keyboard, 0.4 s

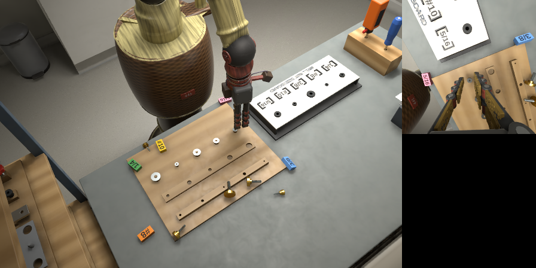R 44 820 634, 0 100 0, 23 0 -97, 27. Base. Camera 891, -8 81 58, 100 9 0

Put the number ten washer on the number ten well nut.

> a11 f9 s3 e1
